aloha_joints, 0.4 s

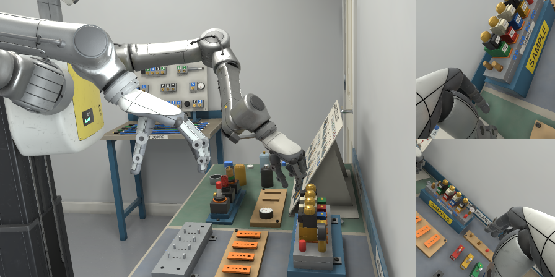R joints 65 125 -73 126 -86 40 -156, 422 -449 306, 0 0 -100, 100 0 0, 104, tips 9 -10 133, 25 112 135, 7 113 135, -11 113 131. L joints 93 28 -112 97 39 -43 78, 677 -66 114, 14 15 -98, -76 65 -1, 12, tips 15 -30 134, 17 -70 136, 7 -47 80, -11 -43 71. Torso joints 810. Base. Camera 570 -1200 535, -9 97 -24, 99 8 -8
[1.625, 0.487, -1.950, 1.688, 0.683, -0.743, 1.353, 0.12, 0.015, -0.030, 0.134, 0.017, -0.070, 0.136, 0.007, -0.047, 0.080, -0.011, -0.043, 0.071, 1.131, 2.182, -1.269, 2.199, -1.499, 0.695, -2.726, 1.00, 0.009, -0.010, 0.133, 0.025, 0.112, 0.135, 0.007, 0.113, 0.135, -0.011, 0.113, 0.131, 0.810, 0.000, 0.000, 0.000]

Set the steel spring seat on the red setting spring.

[1.609, 0.218, -2.004, 1.215, 0.912, -0.805, 1.282, 0.11, 0.015, -0.030, 0.134, 0.017, -0.070, 0.135, 0.007, -0.047, 0.081, -0.011, -0.043, 0.072, 1.132, 2.184, -1.269, 2.199, -1.495, 0.697, -2.729, 1.00, 0.009, -0.010, 0.133, 0.025, 0.112, 0.135, 0.007, 0.113, 0.135, -0.011, 0.113, 0.131, 0.809, 0.000, 0.000, 0.000]
